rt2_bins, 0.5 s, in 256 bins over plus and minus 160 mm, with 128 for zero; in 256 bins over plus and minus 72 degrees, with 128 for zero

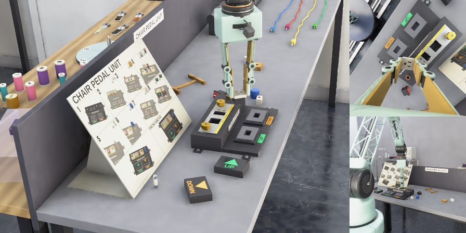R 685 166 113, 0 -2 -100, 85 52 -1, 36. Camera 274 1689 864, 33 -82 -47, -94 -35 -6

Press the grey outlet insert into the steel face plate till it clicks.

0 161 202 125 128 128 77 216
